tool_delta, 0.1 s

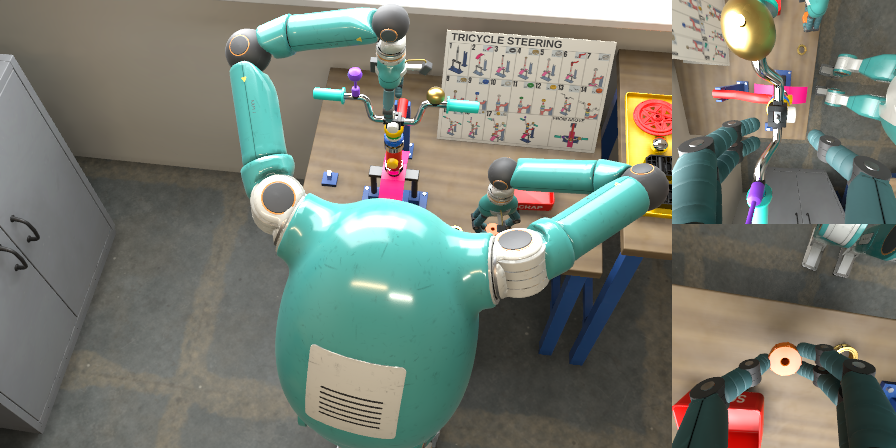R 279 1648 979, 0 100 0, -100 0 -4, 25, tips 0 -22 144, 12 21 146, -12 20 146. L 33 1294 1092, 0 100 -1, -16 -1 -99, 52, tips 0 35 146, 12 -34 146, -12 -34 146. Base. Camera 1704, -6 85 52, 100 7 0

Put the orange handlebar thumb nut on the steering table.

R499500526500500505486t500518493i500486496m500488496 L500499500501500500501t500500500i500500500m500500500
